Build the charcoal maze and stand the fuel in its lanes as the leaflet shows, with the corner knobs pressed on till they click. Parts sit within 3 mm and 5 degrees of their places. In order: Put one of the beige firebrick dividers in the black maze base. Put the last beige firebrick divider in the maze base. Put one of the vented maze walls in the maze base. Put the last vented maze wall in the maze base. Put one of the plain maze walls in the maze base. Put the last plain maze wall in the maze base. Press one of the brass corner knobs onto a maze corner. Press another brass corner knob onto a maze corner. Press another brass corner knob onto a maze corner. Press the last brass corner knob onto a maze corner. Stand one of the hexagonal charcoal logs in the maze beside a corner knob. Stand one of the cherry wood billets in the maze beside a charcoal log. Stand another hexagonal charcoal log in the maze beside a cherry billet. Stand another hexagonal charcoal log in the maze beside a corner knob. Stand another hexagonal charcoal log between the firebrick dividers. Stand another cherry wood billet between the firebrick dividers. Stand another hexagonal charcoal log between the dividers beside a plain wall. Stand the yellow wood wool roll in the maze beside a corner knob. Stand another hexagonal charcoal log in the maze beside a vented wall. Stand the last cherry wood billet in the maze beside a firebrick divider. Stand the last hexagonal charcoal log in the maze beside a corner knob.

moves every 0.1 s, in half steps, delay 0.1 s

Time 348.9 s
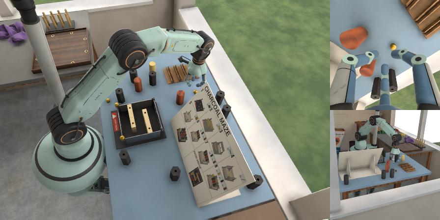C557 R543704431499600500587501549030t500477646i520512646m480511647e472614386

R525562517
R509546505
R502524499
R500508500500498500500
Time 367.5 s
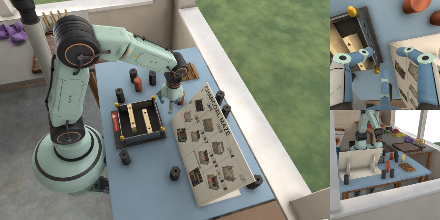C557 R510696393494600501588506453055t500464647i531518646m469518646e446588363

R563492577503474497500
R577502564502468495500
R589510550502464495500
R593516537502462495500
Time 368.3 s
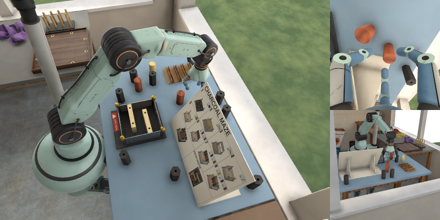C557 R544697415499600500600501497056t500464647i531518646m469518646e471608378

R592514452500484496500
R588512442500488496500
R585510440501490497500
R581510441501490497500
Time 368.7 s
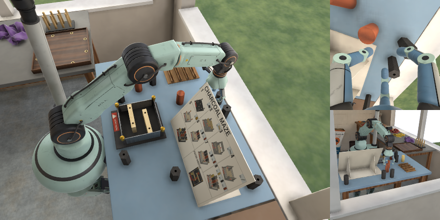C557 R564700406501600501599499510056t500464647i531518646m469518646e483622376

R567510454498492496500
R549508467
R528504480499498498500
R512502492
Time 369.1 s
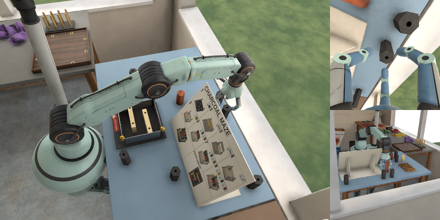C557 R578702395502600501599498516056t500464647i531518646m469518646e493637373

hold
hold
R497510499
R495522498502500499500
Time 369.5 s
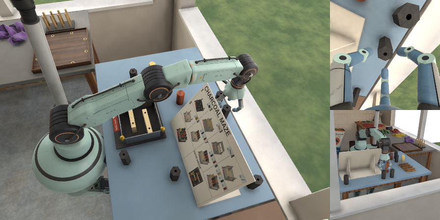C557 R580702394503600501599497516056t500464647i531518646m469518646e494640373

R495532498
R497536499
R500534500
R500528500
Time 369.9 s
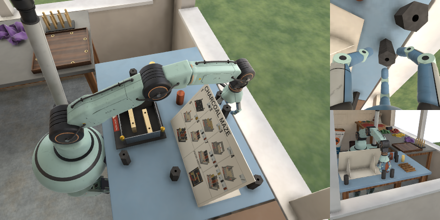C557 R579708394503600501599497516056t500464647i531518646m469518646e493638372

R500516500
hold
hold
Rt500506500i495497500m505498500
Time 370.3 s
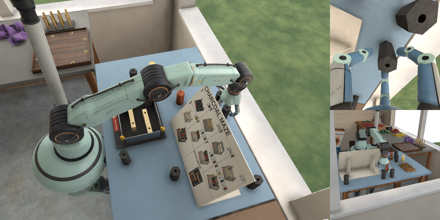C557 R579712394503600501599497516056t500464647i531518646m469518646e494639372

Rt500512500i490494500m510495500
Rt500512500i490494500m510494500
Rt500506500i491495500m509494500
Rt500505500i501501500m499501500
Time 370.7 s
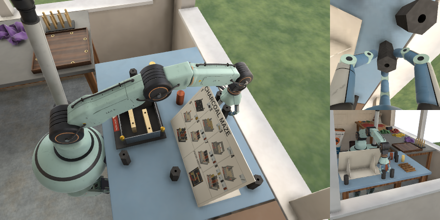C557 R579712394503600501599497516038t500475647i525513647m475514647e494639372

Rt500504498i494498497m506498497
Rt500507497i489495495m511495495
Rt500508496i484492494m515492494
R500496500i485492494
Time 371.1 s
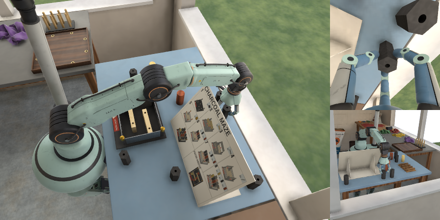C557 R579712394503600501599497516036t500478646i524513646m476513646e494639372

R500482500
R500462500499500498500i486494495m514494495
R496434502
R492412506500498500500
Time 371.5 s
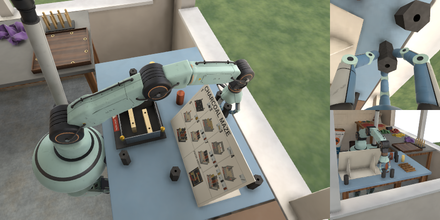C557 R579706394504600501599496516035t500478646i524512646m476513646e493637372

R476410520500494500500
R458420532500492500500
R436444547499488503500
R419472554497484503500m515495494
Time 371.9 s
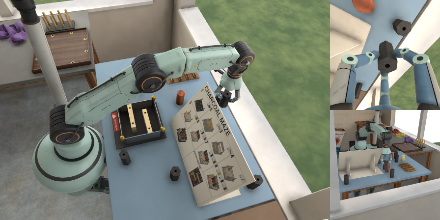C557 R572688399504600501598496521035t500478646i524513647m476513646e488628373

R408488555497482503500
R403494548499482503500
R399496535502482504500
R398494522502480504500
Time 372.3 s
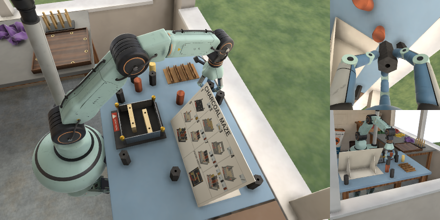C557 R552686410502600500594498534035t500478646i524513647m476513646e474611376

R396494512499480503500i485495494
R394496504499482503500
R394496493501482502500
R394494484501480502500
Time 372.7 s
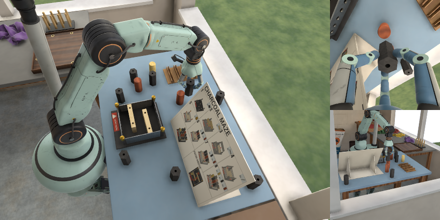C557 R529686412501600501588498547035t500478646i524513647m476513646e459597373

R396494479501480502500
R396496479501482502500
R395496477500482500500
R397496476500482500500
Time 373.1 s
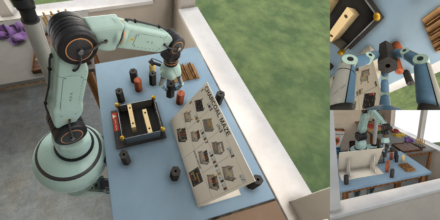C557 R506685408502600501581498559035t500478646i524513647m476513646e442587365

R402496478501482502500i485496494m515496494
R412500481501484502500
R441512487501490502500
R470522492
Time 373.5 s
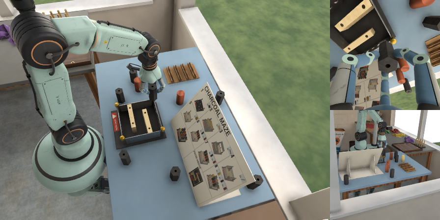C557 R486686403502600502573497569035t500478646i524513647m476514646e427582356

R491516500498498501500
R498506501
hold
R502498499501500502500
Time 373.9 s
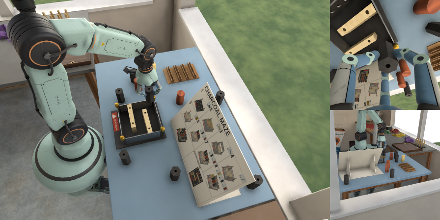C557 R484689403502600502572497570035t500478646i524513647m476514646e425581355

hold
R500500500
hold
R497502499504502498500t500505498i484496494m515495495
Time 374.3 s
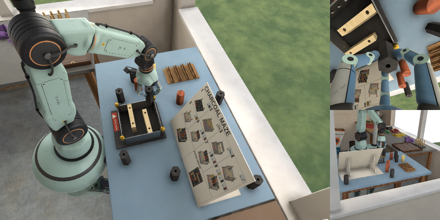C557 R484689403501600502572498570035t500478646i524513647m476514646e426581355

R497506497505504498500
R497514497
R497522499502500499500
R500532500
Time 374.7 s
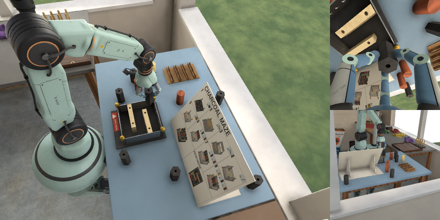C557 R484691403503600504573495568035t500478646i524514647m476514647e425581355

R500540500
R500548500
R500554500
R499554498
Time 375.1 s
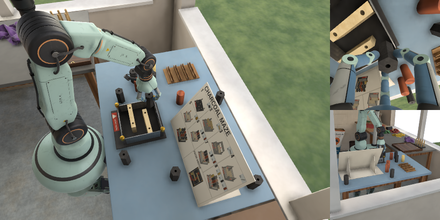C557 R484700403502600505573495569035t500478646i524514647m476514647e429582358

R499546498
R500534500
R501522502
Rt500504499
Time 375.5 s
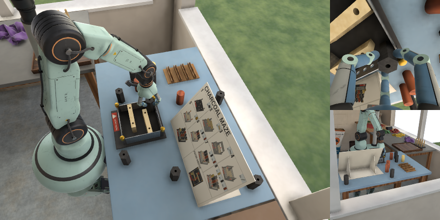C557 R484709403502600505573495568035t500478646i524514647m476514647e435584362

R500502500m516496494
Ri484496494
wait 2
R501500502
R502500504497498499500t500503499i488497496m512497496
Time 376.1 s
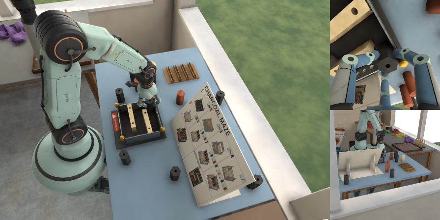C557 R484710403503600505573495568035t500478646i524514647m476514646e436585363

Rt500501500i496499499m504499499
Rt500499500i501501500m499501500
Rt500497500i503502500m497502500
Rt500495500i504502500m496502500
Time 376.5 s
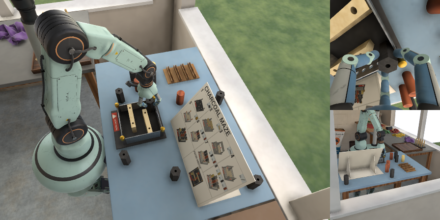C557 R484710403503600503572495569037t500478646i525514647m475515647e437585363

Rt500491500i505503500m495503500
Ri502502500m498501500
Rt500495500
R500498500i499500500m501499500
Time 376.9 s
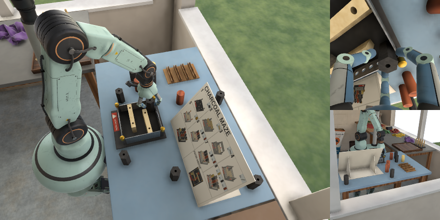C557 R484710403503600504572495569050t500469646i529517647m470517647e437585363

R500484500
R502468499
R505448502
R516438506t500498500i501500500m499501500
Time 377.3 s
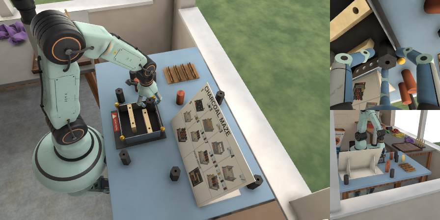C557 R484707403503600504572495569050t500467646i529517647m471516647e434584362

R542454514498498501500
R570478523497496503500
R591494531497496503500
R595500531498494501500
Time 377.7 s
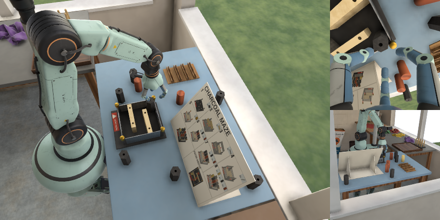C557 R493697406502600503571497570052t500466646i529517647m470517647e435584362

R598502528498494501500
R600504523498496501500
R601504515499496498500
R601502509499494498500
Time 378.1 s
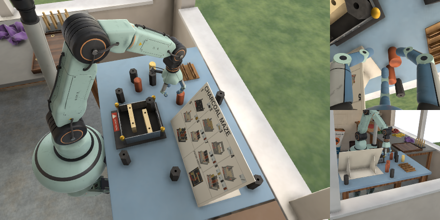C557 R514697412500600501569499573053t500465646i530517647m470517647e451592371

R601502500499494498500
R600504494499494498500
R591504487
R576506483500496500500
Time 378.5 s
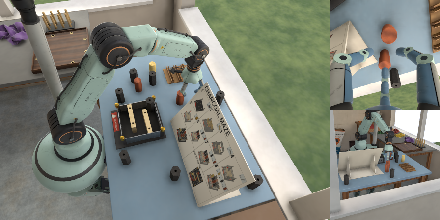C557 R536697412500600500565500576053t500465646i530517647m470517647e465602376

R547516487
R523524492
R508518499
hold
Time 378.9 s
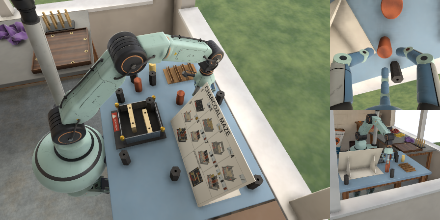C557 R547700410499600500564500577053t500465646i530517647m470517647e473610376

hold
hold
R497510499499500498500
R497524499
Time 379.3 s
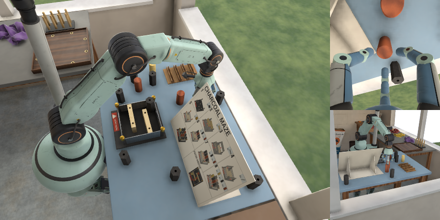C557 R548702410500600500564500577053t500465646i530517647m470517647e473610377

R497534499
R497540499
R500538500
R500530500t500505500i494497500m506497500
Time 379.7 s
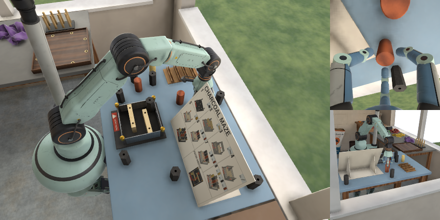C557 R547709410501600500564500577053t500465646i530517647m470517647e474611377

R500516500t500511500i489494500m511494500
Rt500511501
Rt500503499i495497498m505497498
Rt500505497i491495495m508495495
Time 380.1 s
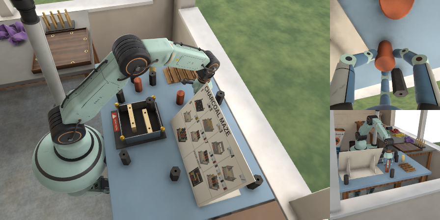C557 R547712410501600500564500577037t500473648i523513648m477514648e476613378

Rt500509495i486492493m513492493
R500498500t500510496
R500484500m513494495
R498464501
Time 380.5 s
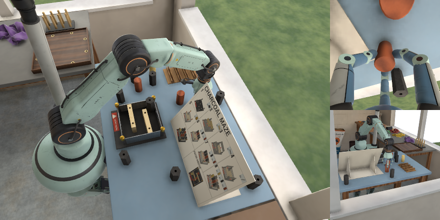C557 R547712410501600500564500577036t500473646i522513646m478512646e476613378

R494438505500498500500
R486420513500496500500
R469416527500490500500
R453424541500484500500
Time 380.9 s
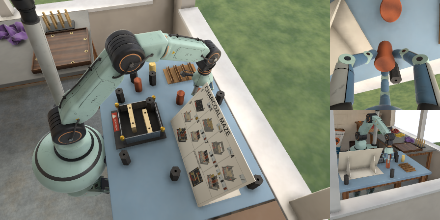C557 R545698412501600500562499578036t500474646i522513646m478513646e471608377

R437442550500480500500
R426456555500476500500
R416462547499470503500
R413460531499466503500
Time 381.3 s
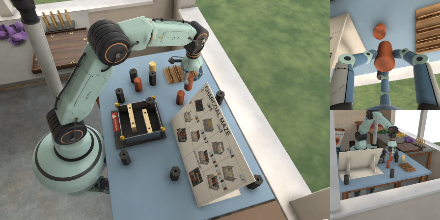C557 R531686423502600500548499588036t500474646i522513646m478513646e461600378

R410456506501462502500
R412454481501460502500
R419456458500462500500
R427456441500462500500
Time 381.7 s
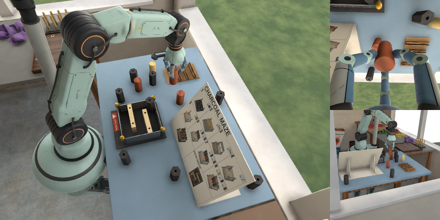C557 R511677422502600500522499598036t500474646i522513646m478513646e447591372

R436458428501464502500
R443460423499466503500
R444466420498468501500
R444476420498468501500
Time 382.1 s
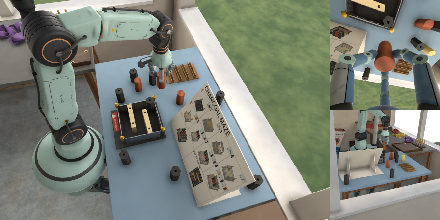C557 R498668407502600501495499600036t500474646i522513646m478513646e431583359

R453508429498472501500
R465544448499478503500
R480572470499488503500
R492584488498496501500
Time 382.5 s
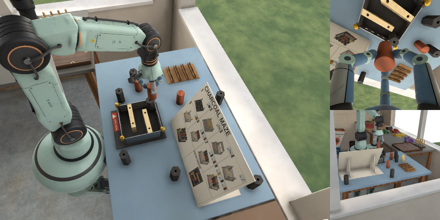C557 R488673394502600501477499597036t500474646i522513646m478513646e419580351

R498570496
R499546498
R499522498
R500506500
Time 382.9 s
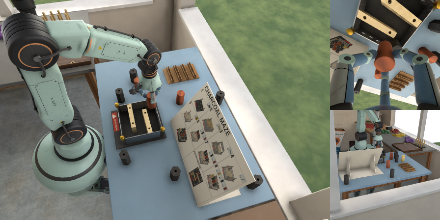C557 R488686393501600501476500597036t500474646i522513646m478513646e423581353

hold
hold
R500502500
R498506501
R498516501
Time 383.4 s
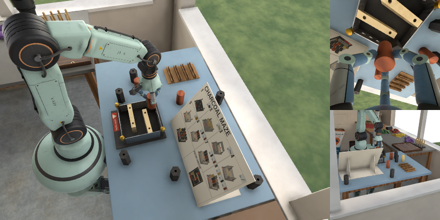C557 R488687393501600501476500597036t500474646i522513646m478513646e423581353

R500526500
R500536500
R500544500
R500554500
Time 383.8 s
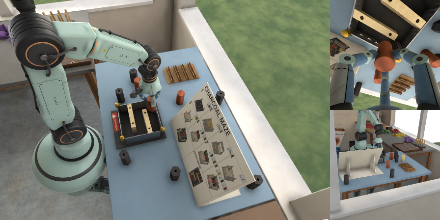C557 R488693393501600500476500597036t500474646i522513646m478513646e426581355

R500560500
R500560500
R500552500
R500538500i488492494
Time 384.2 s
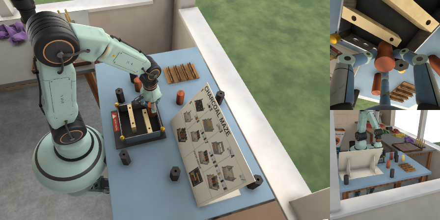C557 R488706393501600500476500597036t500474646i522513646m478513646e433583359

R499524498
R500512500
hold
hold
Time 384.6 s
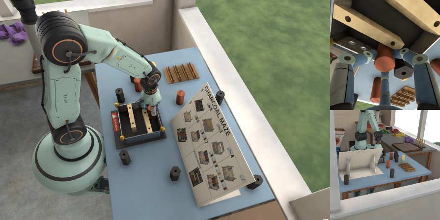C557 R488710393501600500476500597036t500473646i522512646m478513646e437585362

hold
R500500500498500501500
R500502500496500500500t500507497i490494496m509496497
Rt500502499i497498499m503499499
Rt500499500i501501500m499500500
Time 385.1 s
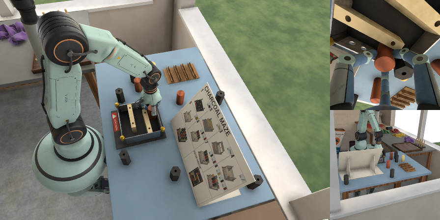C557 R488711393501600499476502597036t500473646i523512646m478513646e437585362

Rt500497500i503502500m497502500
Rt500496500i503502500m497502500
hold
Rt500499500i502502500m497501500
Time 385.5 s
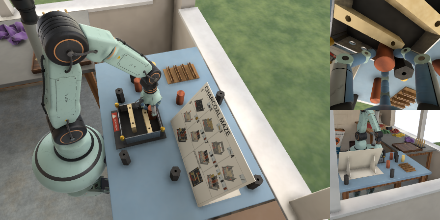C557 R488711393501600499476502597043t500469646i526514646m475515646e437585362

Rt500499500i502501500m498501500
R500498500i502501500m498501500
R500484500i501501500
R499466503t500496500i504503500m496502500
R499448507i503502500
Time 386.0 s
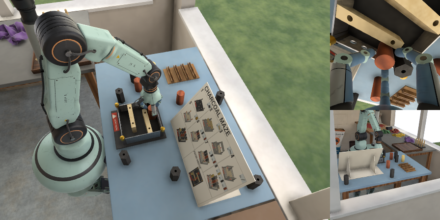C557 R488708393502600499476502597048t500468646i528516646m472516646e436584361

R498438516501502502500
R501454546501508502500t500499501
R502478576500512500500
R500496597500514500500
